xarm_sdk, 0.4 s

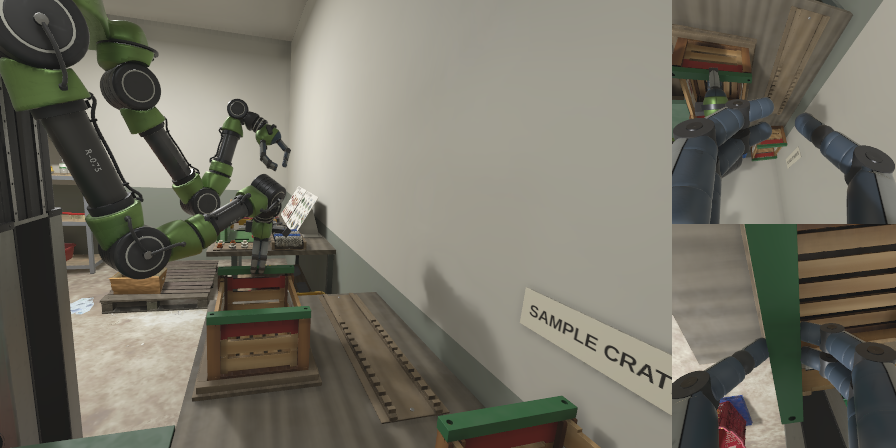R 422 101 174, -10 -9 -99, 1 -100 9, 19, tips 0 -18 143, 12 18 146, -12 18 146. L 500 336 471, 32 -43 -85, 95 22 24, 18, tips 0 18 145, 12 -17 146, -12 -17 146. Base. Camera 393 -850 490, 26 95 -18, 97 -25 6
right.set_servo_cartesian([422.1, 100.8, 173.9, 175.0, 6.0, -0.1])
right.set_gripper_position(128)
right.move_thumb(0.0, -18.3, 143.4)
right.move_index(11.5, 17.7, 145.8)
right.move_middle(-11.5, 17.8, 146.0)
left.set_servo_cartesian([500.0, 336.4, 470.6, 164.0, 28.2, 95.1])
left.set_gripper_position(121)
left.move_thumb(0.0, 18.0, 145.4)
left.move_index(11.5, -16.8, 146.4)
left.move_middle(-11.5, -17.2, 146.4)
base.move(0.0, 0.0, 0.0)

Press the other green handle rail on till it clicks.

right.set_servo_cartesian([422.3, 101.3, 163.9, 174.4, 6.0, -0.2])
right.set_gripper_position(27)
right.move_thumb(0.0, 14.8, 124.3)
right.move_index(11.5, -13.2, 129.9)
right.move_middle(-11.5, -13.1, 130.1)
left.set_gripper_position(122)
left.move_thumb(0.0, 17.5, 145.4)
left.move_index(11.5, -16.5, 146.4)
left.move_middle(-11.5, -17.0, 146.4)
base.move(0.1, 0.0, 0.0)
